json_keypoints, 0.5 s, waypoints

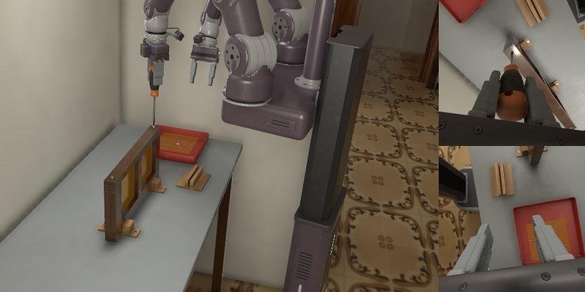R 387 -272 313, -8 42 -91, 98 19 0, 57. L 442 -34 376, 0 0 -100, -80 60 0, 33. Base. Camera -326 1354 928, 32 -84 -44, -92 -39 8
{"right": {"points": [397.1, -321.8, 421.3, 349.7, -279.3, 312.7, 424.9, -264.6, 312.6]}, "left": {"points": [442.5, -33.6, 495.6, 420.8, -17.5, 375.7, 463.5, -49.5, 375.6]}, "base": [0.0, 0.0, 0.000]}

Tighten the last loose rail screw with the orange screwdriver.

{"right": {"points": [397.1, -321.8, 421.3, 349.7, -279.4, 312.6, 424.8, -264.6, 312.6]}, "left": {"points": [442.5, -33.4, 489.4, 432.7, -31.0, 369.4, 452.1, -35.9, 369.4]}, "base": [0.1, -0.1, 0.000]}
